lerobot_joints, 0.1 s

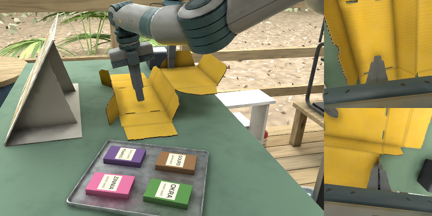R joints 62 26 -76 104 65 -96 52, 559 -85 85, 1 0 -100, 36 -93 0, 2. L joints 62 23 -74 76 73 -91 -18, 634 118 35, -16 -6 -99, -92 -35 17, 0. Torso joints 786. Base. Camera 440 1044 434, 12 -90 -42, -99 -14 1
{"right_j1.pos": 62.2, "right_j2.pos": 26.2, "right_j3.pos": -76.3, "right_j4.pos": 103.9, "right_j5.pos": 65.1, "right_j6.pos": -95.8, "right_j7.pos": 52.2, "right_grip.pos": 2, "left_j1.pos": 62.1, "left_j2.pos": 22.6, "left_j3.pos": -74.2, "left_j4.pos": 76.4, "left_j5.pos": 73.3, "left_j6.pos": -90.8, "left_j7.pos": -18.5, "left_grip.pos": 0, "t1.pos": 786.0, "forward.pos": 0.0, "left.pos": 0.0, "turn_left.pos": 0.0}

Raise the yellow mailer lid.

{"right_j1.pos": 62.1, "right_j2.pos": 26.0, "right_j3.pos": -76.3, "right_j4.pos": 103.6, "right_j5.pos": 65.3, "right_j6.pos": -95.8, "right_j7.pos": 52.2, "right_grip.pos": 0, "left_j1.pos": 63.5, "left_j2.pos": 28.0, "left_j3.pos": -72.5, "left_j4.pos": 89.2, "left_j5.pos": 74.3, "left_j6.pos": -94.9, "left_j7.pos": -11.6, "left_grip.pos": 12, "t1.pos": 786.3, "forward.pos": -0.1, "left.pos": 0.0, "turn_left.pos": 0.0}
